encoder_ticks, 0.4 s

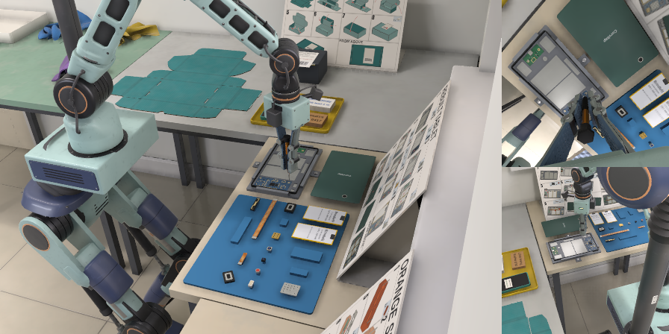R joints -7 30 10 106 -7 45 -43, 490 125 849, 0 0 -100, 90 -44 0, 11. Torso joints 283. Base. Camera 889 -959 1642, -35 75 -57, 93 37 -8
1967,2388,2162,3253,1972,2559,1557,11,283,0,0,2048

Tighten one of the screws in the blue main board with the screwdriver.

2074,2402,2301,3256,1869,2571,1065,6,283,0,0,2048
